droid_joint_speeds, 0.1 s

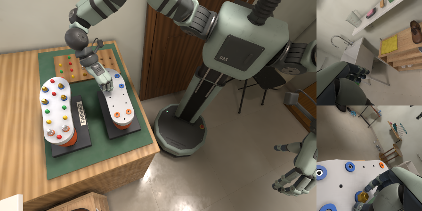R joints 135 36 -41 79 -68 -48 -74, 426 -438 189, 1 0 -100, 30 95 0, 15, tips 13 20 104, 13 59 105, 5 36 62, -8 34 55. L joints 150 21 49 97 55 -17 -17, 546 135 379, 0 0 -100, -100 0 0, 81, tips 13 10 103, 18 -89 104, 3 -89 105, -11 -90 102. Torso joints 811. Base. Camera 750 -158 737, -53 -8 -84, -38 91 15

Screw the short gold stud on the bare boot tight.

[-0.53, 0.50, 1.50, -0.96, 0.24, -2.03, -0.92, 0.82, 0.000, 0.000, 0.000, 0.000, 0.000, 0.000, 0.000, 0.000, 0.000, 0.000, 0.000, 0.000, -0.01, 0.01, 0.00, 0.02, -0.01, 0.02, 0.01, 0.00, 0.000, 0.000, 0.000, 0.000, 0.000, 0.000, 0.000, 0.000, 0.000, 0.000, 0.000, 0.000, 0.008, 0.000, 0.000, 0.00]
